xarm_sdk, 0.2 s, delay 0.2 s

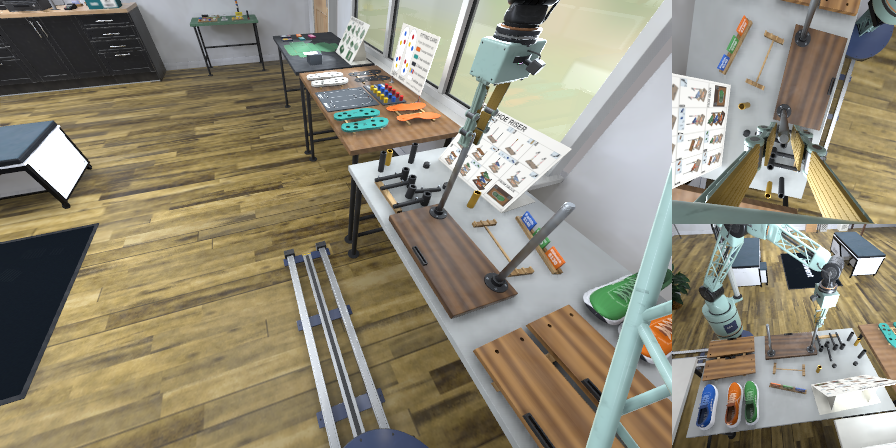R 835 355 355, 0 0 -100, -88 48 0, 30. Base. Head 37 48. Camera 43 258 731, 53 41 -74, 61 -80 0
arm.set_servo_cartesian([835.0, 354.5, 355.0, -180.0, 0.1, -118.9])
arm.set_gripper_position(146)
base.move(0.0, 0.0, 0.0)
head.move(37.3, 47.9)

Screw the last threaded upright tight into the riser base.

arm.set_servo_cartesian([834.7, 355.1, 355.5, -180.0, 0.1, -118.9])
arm.set_gripper_position(1)
head.move(37.2, 47.9)
